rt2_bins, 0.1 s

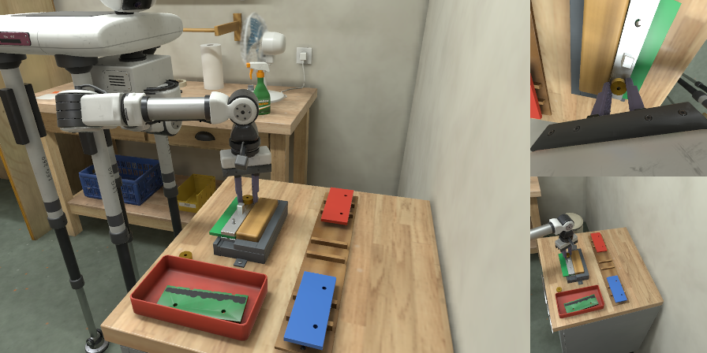R 620 -240 68, 0 1 -100, -86 -50 0, 25. Base. Camera 923 -956 522, -30 84 -46, 94 33 -2

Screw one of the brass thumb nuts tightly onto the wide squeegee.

0 128 128 128 128 128 128 215 128 128 128
